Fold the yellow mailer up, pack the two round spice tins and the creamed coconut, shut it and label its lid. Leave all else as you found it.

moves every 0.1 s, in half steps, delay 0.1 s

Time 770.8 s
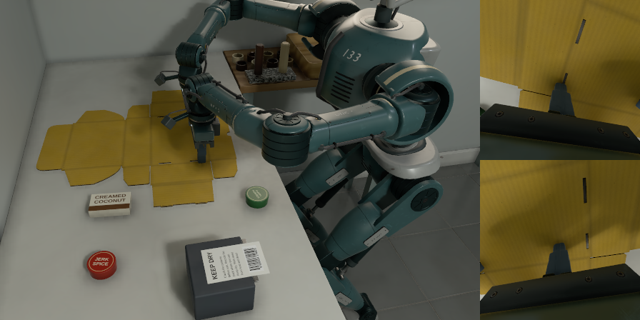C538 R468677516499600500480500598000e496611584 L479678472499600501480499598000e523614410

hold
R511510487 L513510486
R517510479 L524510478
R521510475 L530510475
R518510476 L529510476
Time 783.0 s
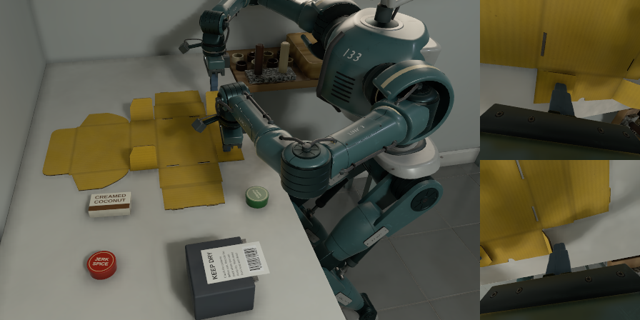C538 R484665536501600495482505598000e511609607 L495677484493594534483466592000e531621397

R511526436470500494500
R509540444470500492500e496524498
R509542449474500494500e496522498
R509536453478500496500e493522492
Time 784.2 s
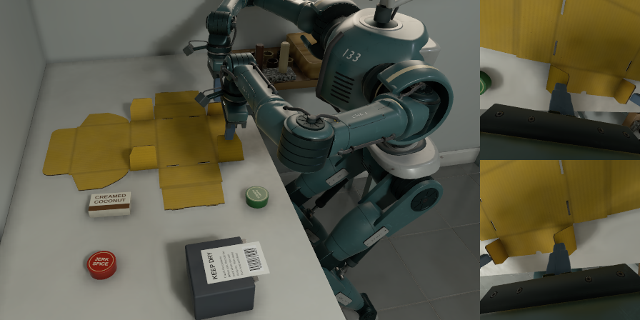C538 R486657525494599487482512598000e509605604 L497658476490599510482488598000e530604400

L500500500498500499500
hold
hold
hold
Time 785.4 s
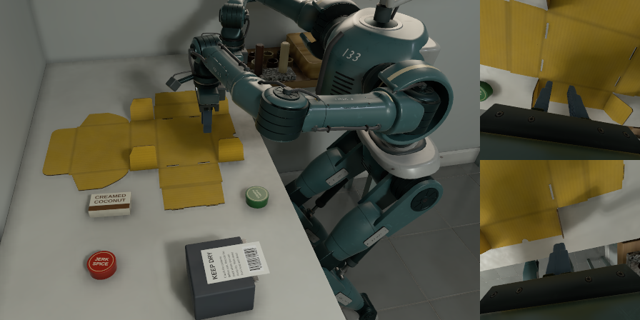C538 R497657532498600498482501598000e511603606 L479661485500600501482499598039e519606423

R511532505 L455558514500500500540
R504536502 L464560509501500503540
R500536500 L474554508501500503533
R498534499 L487542505e495516515
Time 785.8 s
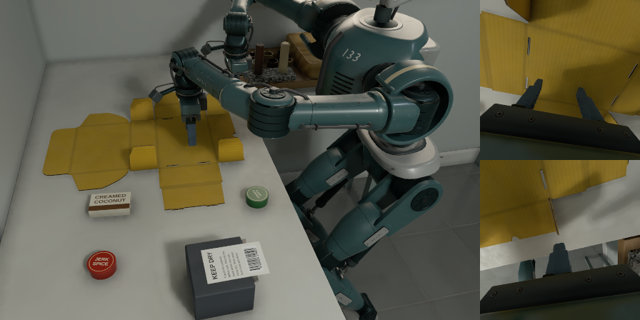C538 R499664533500600500482500598000e511607607 L470673488501600500482500598075e516613430

R498536499 L495534502
R498536499 L498532499
R498534499 L498530499
R498522499 L499530497
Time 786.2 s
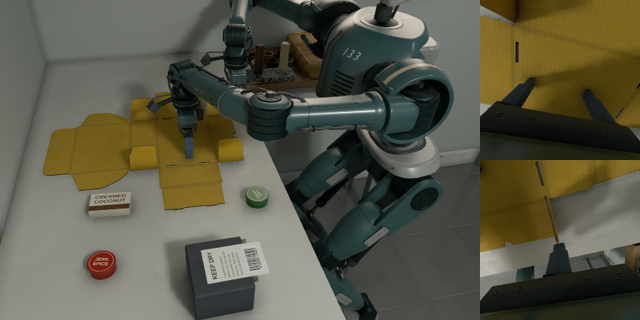C538 R499672533500600500482500598000e510610606 L469678489500600500482500598094e516615431

hold
hold
R497500501
R496496500
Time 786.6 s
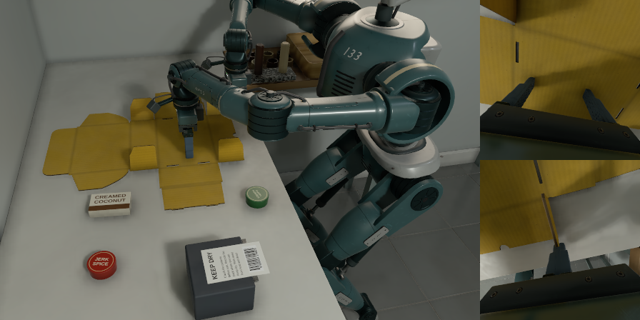C538 R499674533499600500482500598000e510610606 L469678489500600500482500598094e516615431

R487478498501500498500
R475458497
R467452495502500496500
R463456493502500492500
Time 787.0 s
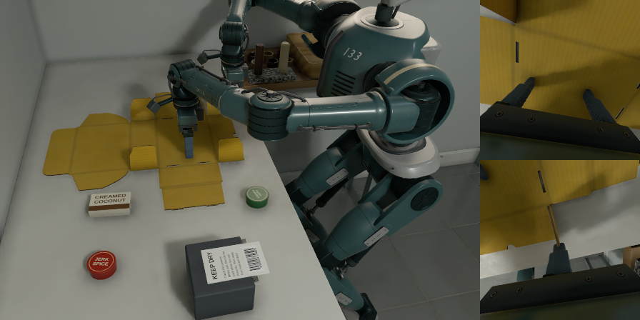C538 R495666533501600500482500598000e509607605 L469678489500600500482500598094e516615431

R453464491502500492500
R445472489501500494500
R441480489503500495500 L502530501
R436490489503500495500e482488469
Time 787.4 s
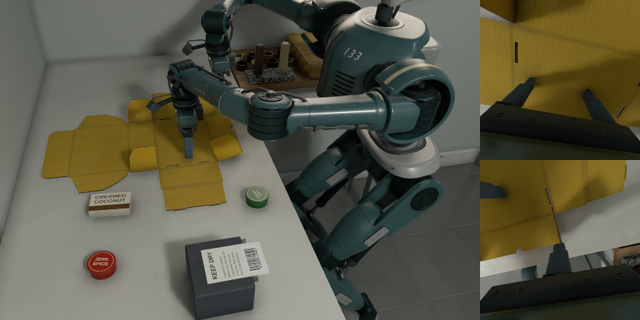C538 R486658531508600502482500598000e506605600 L468678488499600500481500598094e516615431

R435502488501500494500
R435514488500500496500
R438528490502500496500
R445536494503500495500
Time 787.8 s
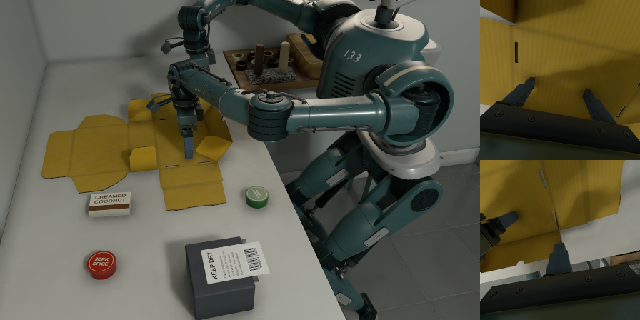C538 R473657528512599502482500598000e501604593 L468678488499600499481500598094e516616431

R468534498
R486524502500498500500
R481494502498498513500
R462470500497500525500
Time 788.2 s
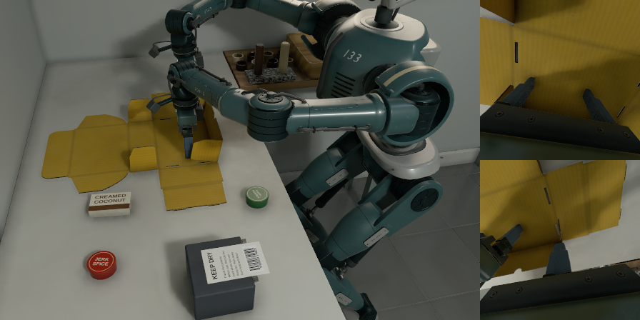C538 R468658527509600502482500598000e500604591 L468678488500600500481500598094e516616431

R427470491494500526500
R401488483495500520500
R390502480497500516500e476496448
R388508479498500514500
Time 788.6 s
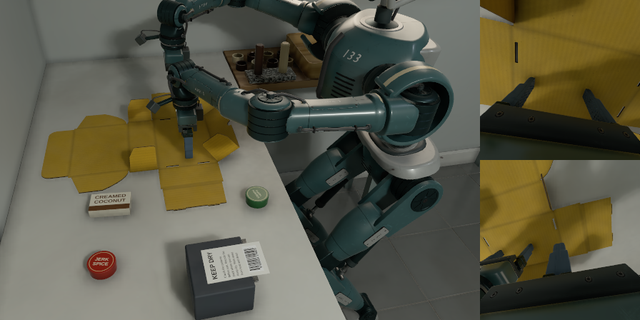C538 R449653525493600498482500598000e498602585 L468678488500600500481500598094e516615431

R387510481498500514500
R385510480498500517500
R386508478498500517500
R394508480498498514500
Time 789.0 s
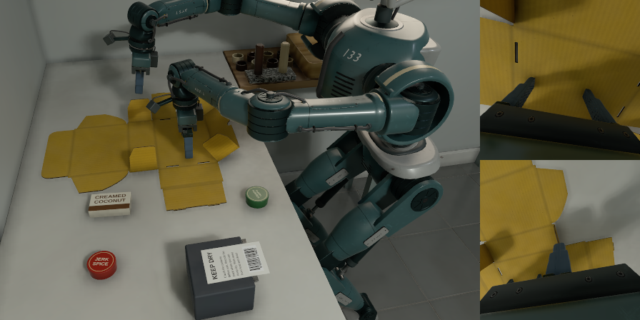C538 R425655521482598497482500598000e493605569 L468678488500600500481500598094e516615431

R433508488497498510500
R475506497
hold
R496504498
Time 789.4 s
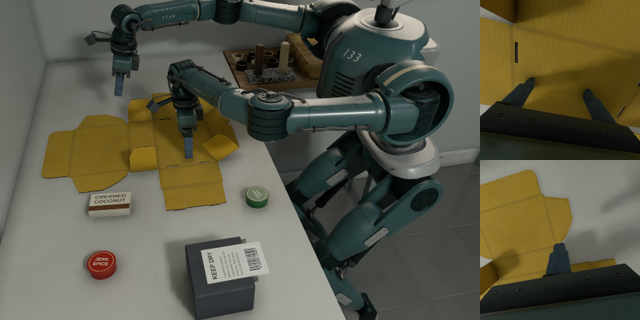C538 R417655519478597496481500598000e492606562 L468678488500600500481500598094e516615431

R496504498
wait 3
R496506498
hold
R496506500
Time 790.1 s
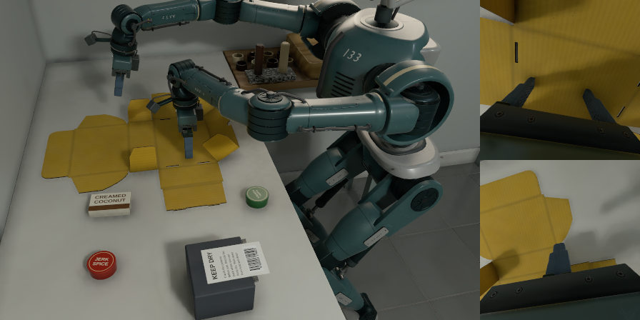C538 R417655519478597496482500598000e492606561 L468678488500600500481500598094e516615431

hold
hold
R498504499
R496524494
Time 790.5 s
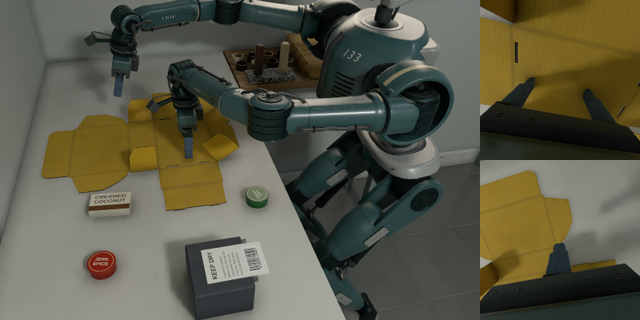C538 R417656519478597496481500598000e492606561 L468678488500600500481500598094e516615431

R493560488500496500500
R494582486500494500500
R496580494
R500556500
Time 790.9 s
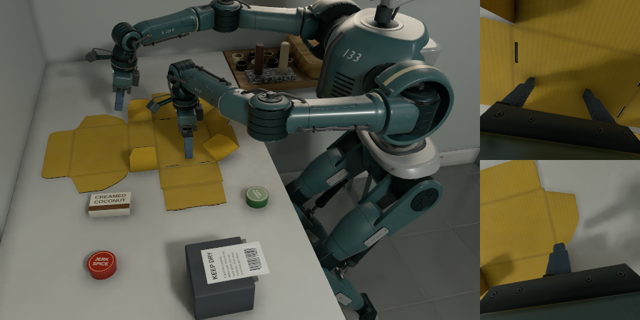C538 R416670517478597495479500598000e491614560 L468678488500600500481500598094e516615431

R499526502
R505496503
R520472505
R530458508499500502500
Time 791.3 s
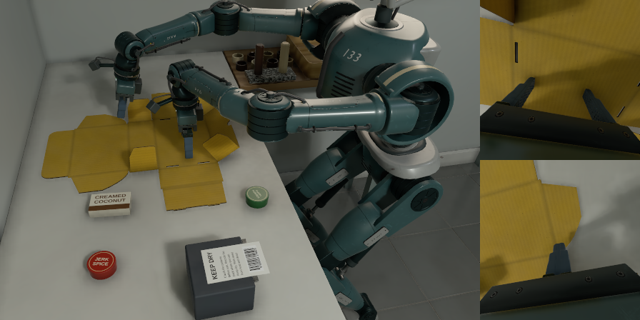C538 R419668518477597495479500598000e491613563 L468678488500600500481500598094e516615431

R533458509497500505500
R538462509498500508500
R544468510498500508500
R552480512499500506500
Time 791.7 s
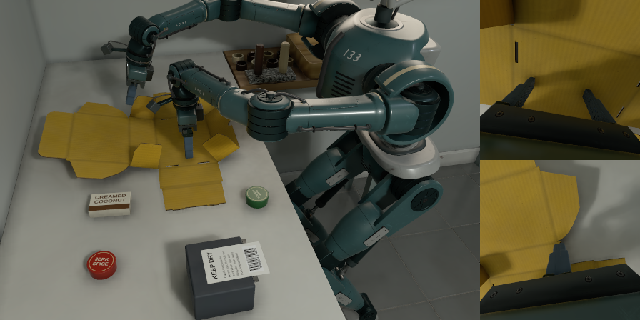C538 R427658520468595493479500598000e494607577 L468678489500600500482500598094e516615431

R558492513498500504500e520482554
R561508512498498504500
R562518514498498504500
R559532515499500502500
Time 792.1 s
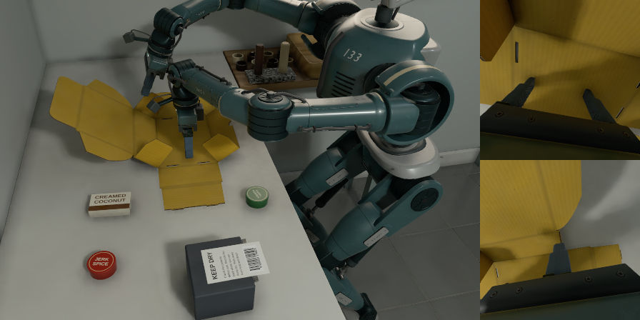C538 R438655522462592491478500598000e499604589 L468678489500600500482500598094e516615431

R556542514500500500500
R541546511501500498500
R517538506
hold
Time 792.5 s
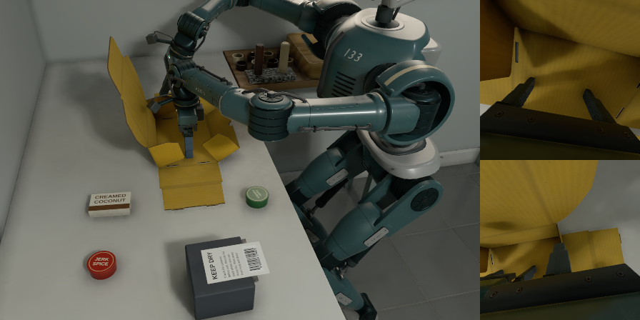C538 R448658524459591491478500598000e503605595 L468678489499600500482500598094e516616431

hold
hold
R501524503
R510524503
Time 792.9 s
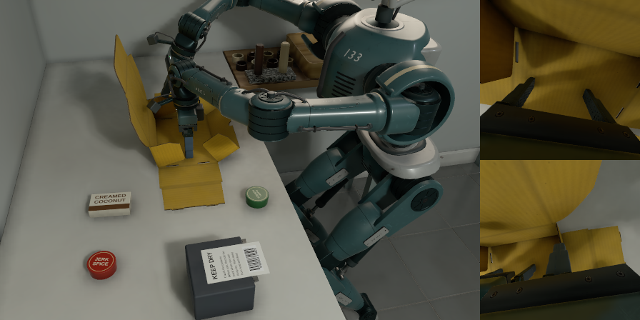C538 R449658524460591491478500598000e503605595 L468678489499600500482500598094e516615431

R514528502
R514530502
R505524503
hold
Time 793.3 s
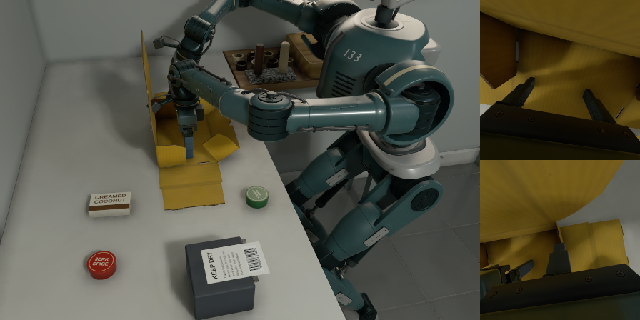C538 R452661524460591491479500598000e504606597 L468678489500600500482500598094e516615431

hold
L504484491500498509460
L510438485498498519460e512448457
L513404482497500525460
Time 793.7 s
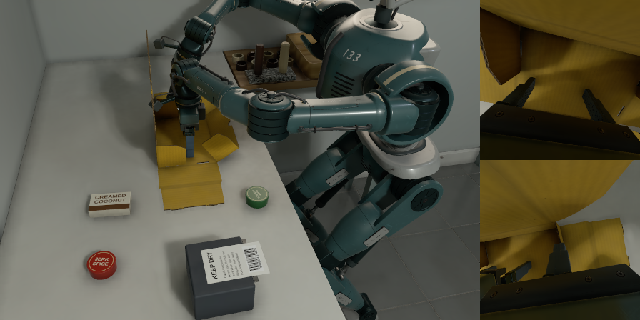C538 R452661524460591491479500598000e504606597 L469672487493600498481500598084e517610427

L519408480496500527460
L519442469494500530467
L524476460492500534500
L525494457494498535500
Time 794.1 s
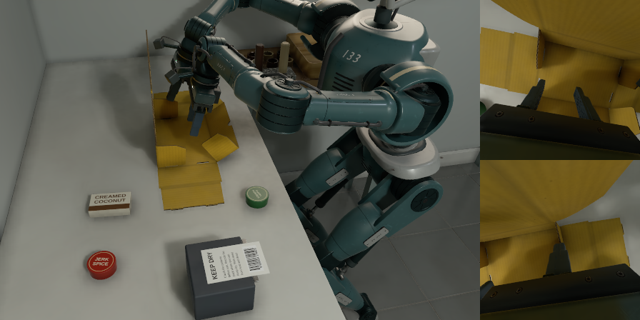C538 R452661524460591491479500598000e504606597 L474659480469595494482500598048e522600415

L527502458494498535500
L530516466492500536500
L531530473492500536500
L532542480492500536500e501508494
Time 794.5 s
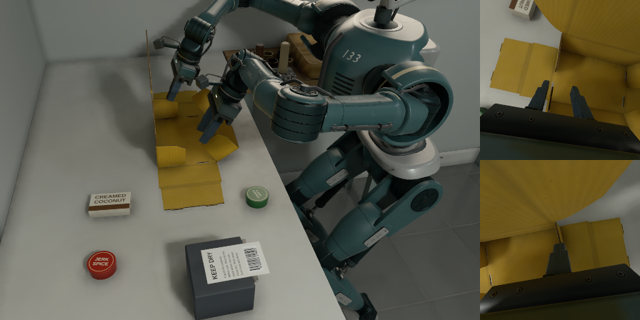C538 R452661524460591491479500598000e504606597 L481661472444582489481500598042e527599407

L530552488492500534500
L517556493497500525500
L504556495498500513500
L498536499
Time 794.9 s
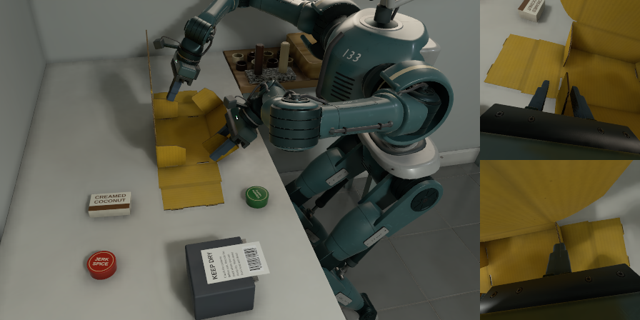C538 R452661524460591491479500598000e504606597 L485673470430570487481500598042e525606408

L494510499
L479494497500500500500
L465486494
L458486491501500494500e507486490
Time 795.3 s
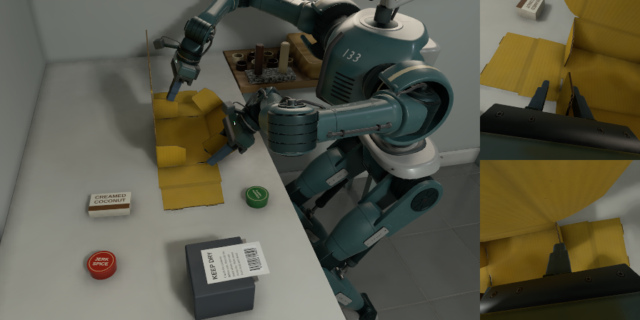C538 R452661524460591491479500598000e504606597 L481672470429569486481500598042e525606407

L457490493503500490500e507486490
L457498493503500488500e504490495
L457504493502500486500e502494501
L455512492502500487500
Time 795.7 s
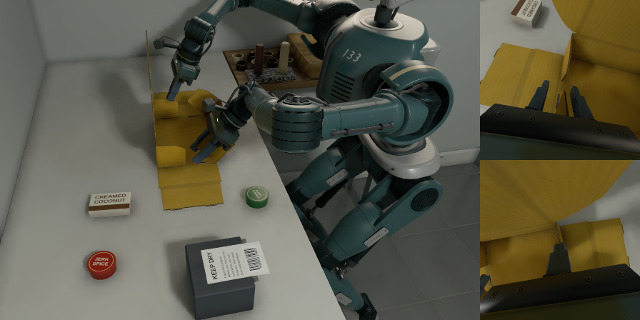C538 R452661524459591491479500598000e504606597 L472671468436576488481500598042e526603406

L457516493502500492500
L458522491501500494500
L461526492
L476520495
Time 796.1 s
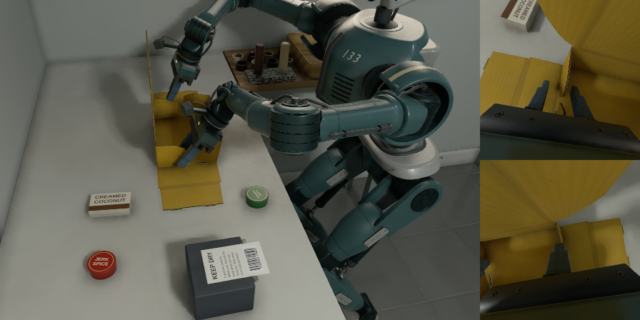C538 R452661524460591491479500598000e504606597 L463674466440579488481500598042e525606407

L492514498
hold
hold
L500508500499500502460
L500508500499500502460
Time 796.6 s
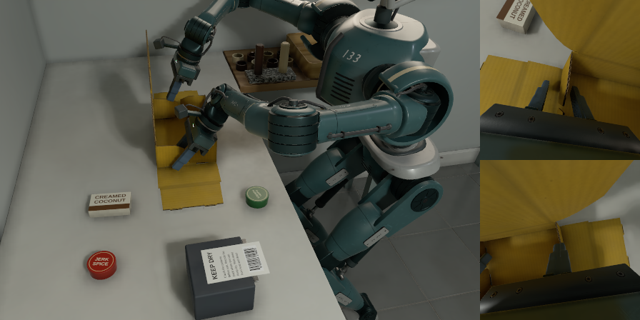C538 R452661524460591491479500598000e504606597 L462675466440579489481500598042e525606408

L502508501499502502461
hold
hold
hold
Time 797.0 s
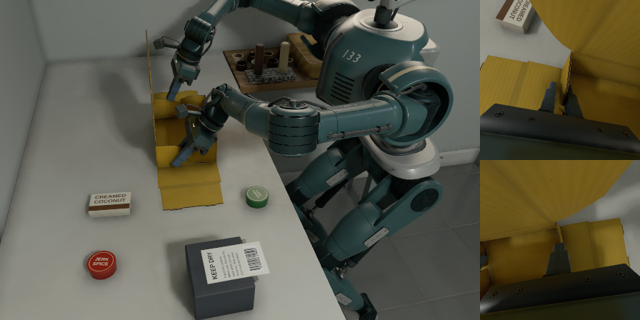C538 R452661524460591491479500598000e504606597 L462674466440579489482500598008e525606407

hold
hold
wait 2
R497510501501500498540 L500512500500498500504
R498502504 L500514500
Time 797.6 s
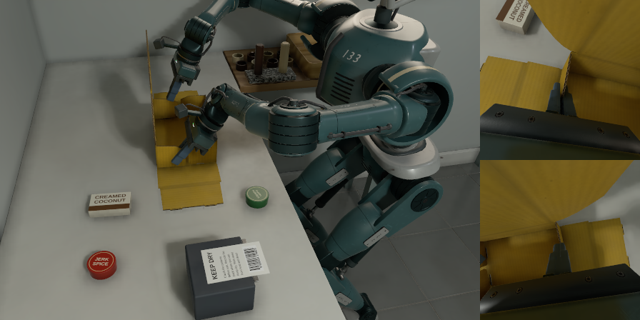C538 R452661524459591491478500598004e504606597 L462674466440579489482500598002e525606407

R498482523500502491500
R494460544502502483500
R496468567503504475500e518484522
R496492582502504468500e522494528
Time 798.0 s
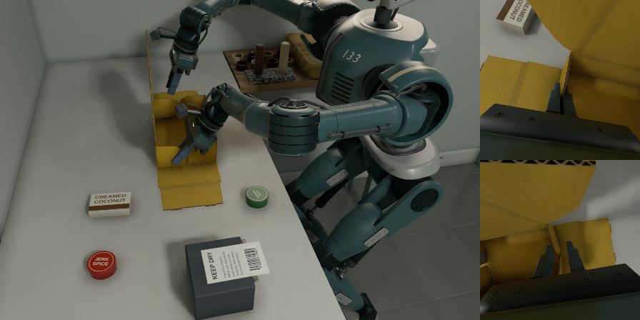C538 R452655533470595492480502598035e507604601 L462674466440579489481500598002e525606408

R491520587500502469500
R488542585496500471500
R485554582495498473500
R483560576496498476500
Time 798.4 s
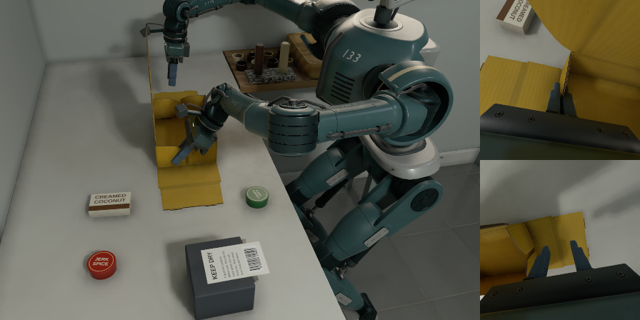C538 R450662552493599490481509598040e510608607 L462674466440579489481500598002e525606408

R487564554498500481500
R492564530499500488500
R497554512
R499538502
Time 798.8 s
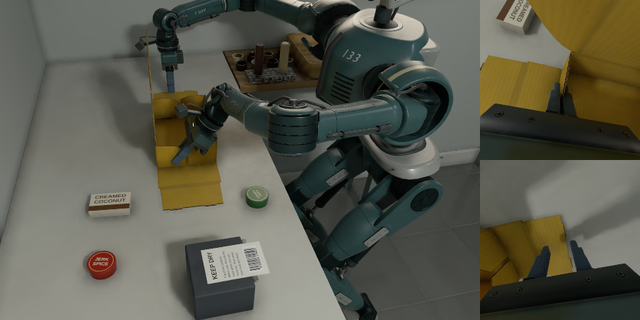C538 R448676560502599488482512598040e510613606 L462674466440579489481500598002e525606408

R499520497
hold
hold
R502510492
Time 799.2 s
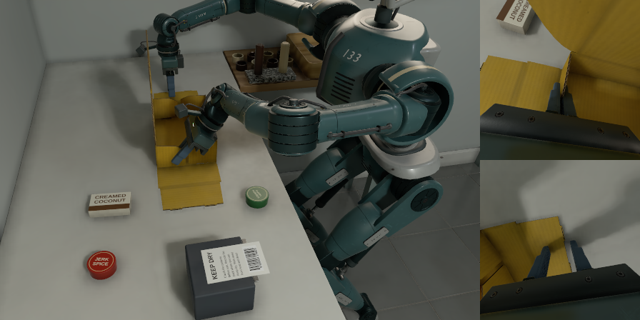C538 R448677560502599489482511598040e510614606 L462674466440579489481500598002e525606408

R502508486
R506508478
R508504475
R505494480
